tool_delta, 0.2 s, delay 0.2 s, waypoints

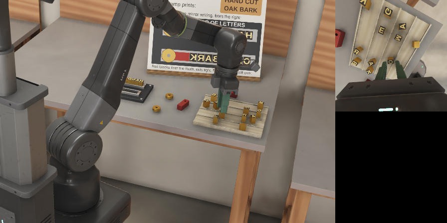R 239 899 1544, 0 100 0, 22 0 -98, 24. Camera 1800, 4 52 86, 100 -7 0

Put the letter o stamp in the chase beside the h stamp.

R499499510499500499500
